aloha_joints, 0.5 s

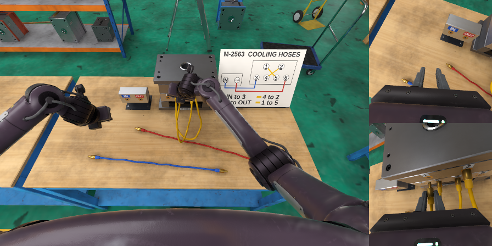R joints 38 2 -35 67 -33 -57 75, 663 38 990, 52 26 -81, 0 -95 -31, 17. L joints 26 61 -33 109 -70 -45 125, 514 332 1010, 45 12 -88, 26 -97 0, 28. Torso joints 870. Base. Head 0 56. Camera 127 3 1569, 55 0 -83, 0 -100 0
[0.461, 1.067, -0.570, 1.899, -1.230, -0.780, 2.178, 0.25, 0.665, 0.039, -0.611, 1.178, -0.583, -0.996, 1.310, 0.15, 0.870, 0.000, 0.000, 0.000, 0.002, 0.979]

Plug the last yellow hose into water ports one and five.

[0.461, 1.067, -0.570, 1.900, -1.230, -0.780, 2.179, 0.25, 0.695, 0.024, -0.606, 1.126, -0.577, -0.980, 1.294, 0.00, 0.870, 0.000, 0.000, 0.000, 0.002, 0.978]
